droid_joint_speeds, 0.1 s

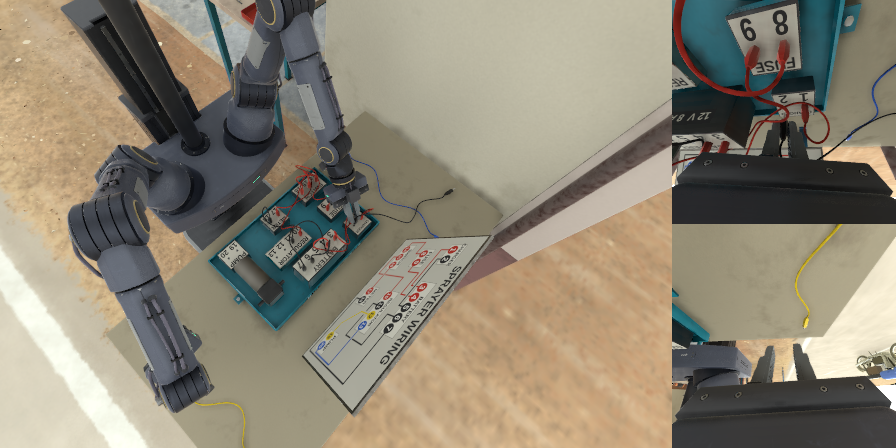R joints -2 47 -35 74 -12 94 -26, 399 -398 101, -67 -6 -74, 10 -100 0, 26. L joints -31 29 -30 119 16 4 -27, 506 153 89, 53 -14 -84, 25 97 0, 10. Torso joints 470. Base. Camera 689 -186 946, -22 31 -93, 73 68 5

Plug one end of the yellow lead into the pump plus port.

[0.00, 0.00, 0.00, -0.01, 0.00, 0.00, 0.00, 0.76, -0.01, 0.00, -0.01, 0.00, 0.00, 0.00, 0.00, 1.00, -0.001, 0.000, 0.000, 0.00]
